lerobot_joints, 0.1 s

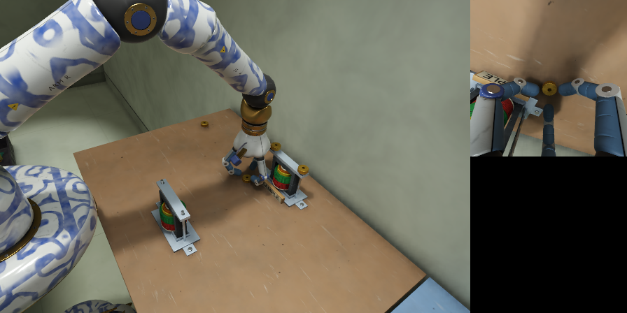R joints 11 52 13 83 -14 47 -82, 601 -20 872, -1 0 -100, 1 100 0, 35, tips 0 -25 132, 22 13 132, -22 13 131. Torso joints 582. Base. Camera 216 -487 1430, 45 63 -64, 84 -54 6
{"j1.pos": 10.5, "j2.pos": 52.3, "j3.pos": 13.0, "j4.pos": 82.8, "j5.pos": -14.2, "j6.pos": 46.9, "j7.pos": -82.1, "grip.pos": 24, "thumb_x.pos": 0.0, "thumb_y.pos": -24.6, "thumb_z.pos": 131.6, "index_x.pos": 22.0, "index_y.pos": 12.7, "index_z.pos": 131.7, "middle_x.pos": -22.3, "middle_y.pos": 12.8, "middle_z.pos": 131.4, "t1.pos": 582.4, "forward.pos": 0.0, "left.pos": 0.0, "turn_left.pos": 0.0}

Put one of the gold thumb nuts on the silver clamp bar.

{"j1.pos": 10.4, "j2.pos": 52.9, "j3.pos": 12.9, "j4.pos": 83.1, "j5.pos": -14.4, "j6.pos": 46.0, "j7.pos": -81.8, "grip.pos": 19, "thumb_x.pos": 0.0, "thumb_y.pos": -20.5, "thumb_z.pos": 130.2, "index_x.pos": 16.9, "index_y.pos": 9.9, "index_z.pos": 128.8, "middle_x.pos": -17.1, "middle_y.pos": 10.0, "middle_z.pos": 129.0, "t1.pos": 582.4, "forward.pos": 0.0, "left.pos": -0.1, "turn_left.pos": 0.0}
